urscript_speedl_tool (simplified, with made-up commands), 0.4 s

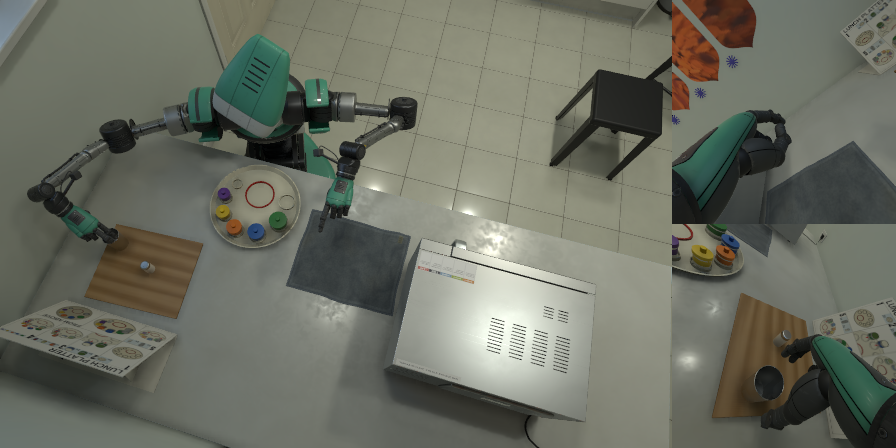R -792 1385 518, 1 100 1, 81 0 -59, 85, tips 15 -3 125, 23 97 126, 6 96 125, -10 40 66, -21 39 60. L -21 1285 520, -14 88 -45, 26 47 85, 0, tips 33 -78 95, 29 -110 121, 5 -40 64, -10 -38 59, -22 -38 54. Base. Camera 1522, 0 93 36, 100 0 0

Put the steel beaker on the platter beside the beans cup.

right: speedl(in_tool([0.000, 0.005, 0.018, 0.00, 0.00, 0.00]), a=5)
right: rq_move(34)
right: set_thumb([0.000, 0.000, 0.000])
right: set_index([0.000, 0.000, 0.000])
right: set_middle([0.000, -0.006, 0.000])
right: set_ring([0.000, 0.000, 0.000])
right: set_little([0.000, 0.000, 0.000])
left: speedl(in_tool([0.000, 0.000, 0.000, 0.00, 0.00, 0.00]), a=5)
left: rq_move(255)
left: set_thumb([0.000, 0.000, 0.000])
left: set_index([0.000, 0.000, 0.000])
left: set_middle([0.000, 0.000, 0.000])
left: set_ring([0.000, 0.000, 0.000])
left: set_little([0.000, 0.000, 0.000])
set_base([0.000, 0.000, 0.000])
